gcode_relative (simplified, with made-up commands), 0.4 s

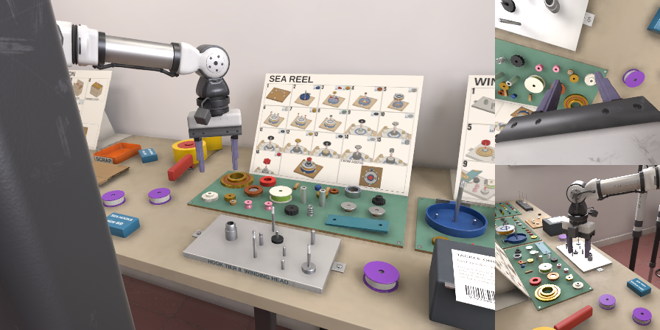R 738 -14 112, -1 0 -100, -30 95 0, 63. Base. Camera 44 -266 411, 89 24 -38, 24 -97 -5

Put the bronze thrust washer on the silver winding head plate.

G91 G1 X59.3 Y-46.8 Z-46.0 A0.2 B-0.1 C3.6 S62.5
